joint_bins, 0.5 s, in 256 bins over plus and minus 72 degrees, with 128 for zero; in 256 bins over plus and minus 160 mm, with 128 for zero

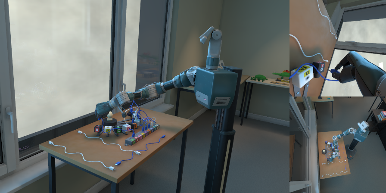R joints 54 38 -60 88 10 -75 12, 677 -265 136, 18 -69 -70, 96 29 -4, 2, tips 17 32 126, 16 54 126, 7 45 62, -10 43 56, -22 42 51. Torso joints 733. Base. Camera 903 1283 714, -31 -91 -26, -95 31 7

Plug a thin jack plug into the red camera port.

126 128 127 127 124 130 131 0 128 128 128 128 128 128 128 128 128 128 128 128 128 128 128 128 128 128 128
